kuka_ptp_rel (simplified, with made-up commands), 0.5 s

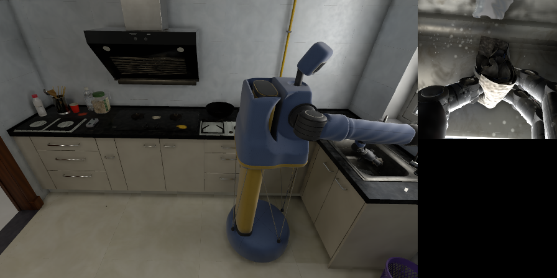R joints 86 0 -123 86 -48 -58 78, 904 180 744, 84 4 -54, -5 100 -1, 14, tips 0 -8 174, 15 30 176, -15 26 177. Torso joints 663. Base. Camera -406 -1184 1754, -3 85 -53, 100 4 1

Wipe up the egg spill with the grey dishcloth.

GRIP(0.3)
